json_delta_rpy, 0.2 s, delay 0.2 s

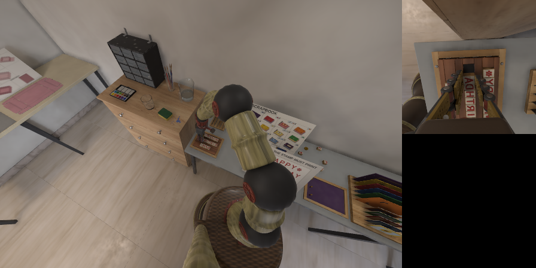R 537 253 55, 0 0 -100, 94 -33 0, 25. Base. Camera 45 203 959, 50 6 -86, 12 -99 0

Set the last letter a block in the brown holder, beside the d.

{"arm": {"position": {"x": -0.2, "y": -0.7, "z": -4.5}, "grip": 0.15}}
